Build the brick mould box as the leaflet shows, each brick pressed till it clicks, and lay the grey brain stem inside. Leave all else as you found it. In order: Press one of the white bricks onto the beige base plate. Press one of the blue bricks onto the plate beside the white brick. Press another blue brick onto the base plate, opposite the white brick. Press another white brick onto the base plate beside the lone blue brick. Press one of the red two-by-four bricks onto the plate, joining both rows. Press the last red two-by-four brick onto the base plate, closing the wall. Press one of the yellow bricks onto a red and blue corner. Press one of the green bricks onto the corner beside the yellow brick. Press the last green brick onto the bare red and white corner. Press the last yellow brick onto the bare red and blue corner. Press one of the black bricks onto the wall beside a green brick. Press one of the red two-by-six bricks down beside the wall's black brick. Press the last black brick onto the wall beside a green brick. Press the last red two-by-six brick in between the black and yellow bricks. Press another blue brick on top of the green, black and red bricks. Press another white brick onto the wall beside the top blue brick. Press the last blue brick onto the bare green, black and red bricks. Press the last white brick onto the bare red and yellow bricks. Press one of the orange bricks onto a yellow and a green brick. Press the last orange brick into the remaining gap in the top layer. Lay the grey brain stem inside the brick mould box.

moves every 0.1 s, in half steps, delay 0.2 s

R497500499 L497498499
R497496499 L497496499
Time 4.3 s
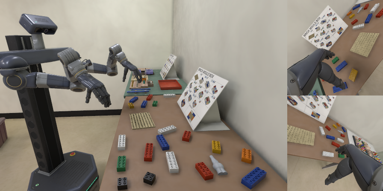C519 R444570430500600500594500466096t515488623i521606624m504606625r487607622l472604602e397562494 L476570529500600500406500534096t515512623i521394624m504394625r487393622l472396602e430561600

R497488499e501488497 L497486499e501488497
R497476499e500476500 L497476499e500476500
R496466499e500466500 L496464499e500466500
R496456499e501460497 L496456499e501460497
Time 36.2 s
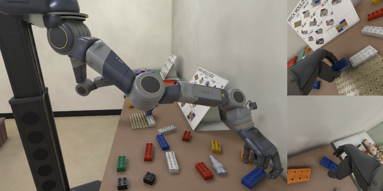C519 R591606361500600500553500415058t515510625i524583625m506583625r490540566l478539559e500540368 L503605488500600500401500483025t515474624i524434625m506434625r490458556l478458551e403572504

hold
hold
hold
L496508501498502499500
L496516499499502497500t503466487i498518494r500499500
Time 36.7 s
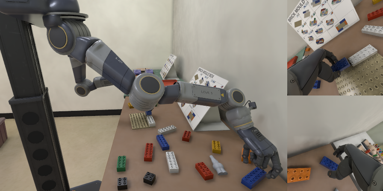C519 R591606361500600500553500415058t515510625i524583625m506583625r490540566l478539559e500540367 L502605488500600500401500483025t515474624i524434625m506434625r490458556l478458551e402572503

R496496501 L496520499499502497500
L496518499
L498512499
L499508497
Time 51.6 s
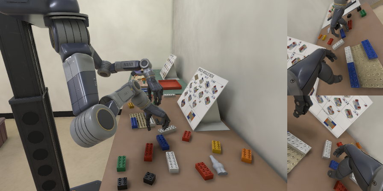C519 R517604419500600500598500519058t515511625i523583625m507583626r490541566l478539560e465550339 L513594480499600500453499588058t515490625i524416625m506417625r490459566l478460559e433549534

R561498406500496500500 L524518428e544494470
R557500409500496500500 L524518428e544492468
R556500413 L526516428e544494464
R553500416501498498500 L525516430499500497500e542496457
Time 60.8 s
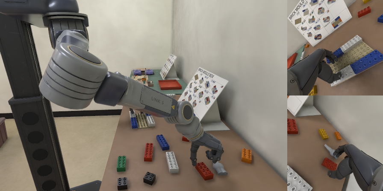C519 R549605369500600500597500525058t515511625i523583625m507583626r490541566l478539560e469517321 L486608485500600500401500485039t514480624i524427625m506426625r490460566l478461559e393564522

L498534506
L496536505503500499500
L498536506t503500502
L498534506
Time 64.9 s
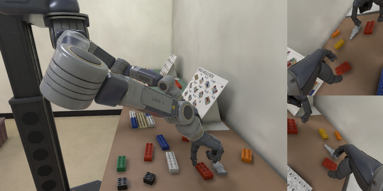C519 R550605369500600500597500525058t515511625i523583625m507583626r490541566l478539560e468517321 L550605426500600500409500540058t515490625i523416625m506417625r490460566l479461559e465540485

L491520497
L491526497i500505500m500505500
L492526497t500496500i500505500m500505500
L494522498t500496500i500505500m500505500
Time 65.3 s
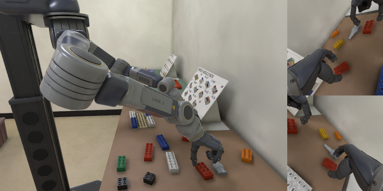C519 R550605369500600500597500525058t515511625i523583625m507583626r490541566l478539560e468517321 L549609425500600500409500540048t515484625i523421625m506421625r490460566l479461559e464541484

L496514501t500496500i500505500m500505500
Lt500495500i500505500m500505500
Lt500495500i500505500m500505500
L497498501t500495500i500505500m500505500
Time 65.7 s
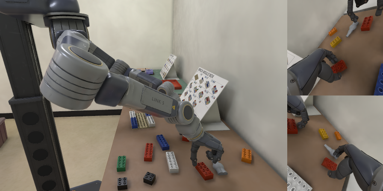C519 R550605369500600500597500525058t515511625i523583625m507583626r490541566l478539560e468517321 L548613425500600500409500541037t515479625i523427626m506427625r490460566l479461559e464542482

Lt500495500i500505500m500505500
Lt500494500i500505500m500505500
Lt500497499i500501499m500501499
Lt501484495i499507498m500506497r500500499l500500499
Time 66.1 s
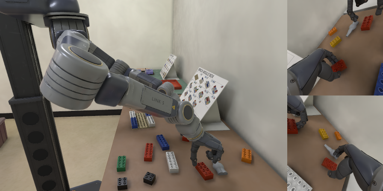C519 R550605369500600500597500525058t515511625i523583625m507583626r490541566l478539560e468517321 L548613425500600500409500541028t515476625i524432626m506432626r490460566l479461559e464542482

Lt502472490i499513496m499512495r500500497l500500497
L497496501t504464485i498518494m499517493
L496486501t504466486r500500497e506492506
L494474504500502500500r500500497l501499498
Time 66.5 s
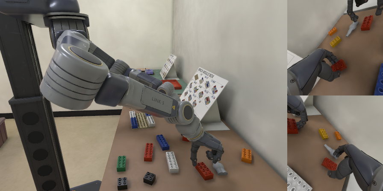C519 R550605369500600500597500525058t515511625i523583625m507583626r490541566l478539560e468517321 L548613425500600500409500540026t515473624i524432625m506432625r490460563l479461557e464542482

L483462520499508502500l501499498
L468458534502514501500r500500497l501499498
L454464550502520501500r500499497l500500498
L443476563502526501500
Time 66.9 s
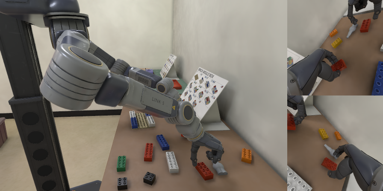C519 R550605369500600500597500525058t515511625i523583625m507583626r490541566l478539560e468517321 L544605430500600501412500547025t515472624i524432625m506432625r490460560l479460555e463543491

L434486573504530501500r500499497l500500498
L428492577503534503500e450524582
L427496581503536503500e444520579
L426500585504536501500i498519494r500499499l500499499e437520570
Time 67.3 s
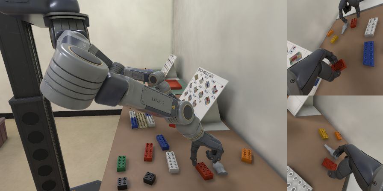C519 R550605369500600500597500525058t515511625i523583625m507583626r490541566l478539560e468517321 L532602443500600503423498564025t515472624i524432625m506432625r490459557l479460552e453550510

L423500586504538501500
L421500586504538501500
L423502586504536501500r499499499l500499499
L423502586504536501500
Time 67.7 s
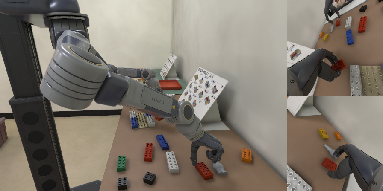C519 R550605369500600500597500525058t515511625i523583625m507583626r490541566l478539560e468517321 L514602464502600506446497584025t515473624i524432625m506432625r490458556l478459552e437554523

L423500586504538501500e436500540
L424500584504538501500e439494539
L426502585504536501500e441494533
L430504578504534501500e445496526
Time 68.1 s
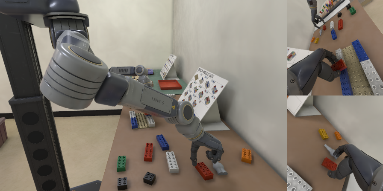C519 R550605369500600500597500525058t515511625i523583625m507583626r490541566l478539560e468517321 L498602482505600508470494595025t515473624i524432625m506432625r490458556l478458551e422556532

L450510555502524501500e463496517
L473514531500512500500
L489510515502506501500
L496504505501502503500
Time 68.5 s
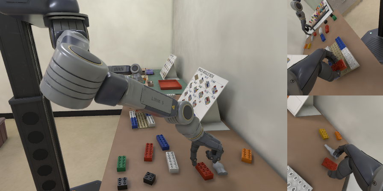C519 R550605369500600500597500525058t515511625i523583625m507583626r490541566l478539560e469517321 L490604493507599508484493599025t515473624i524432625m506432625r490458556l478458551e412555535

L497500501
hold
hold
L497508501499498497500
L497514503
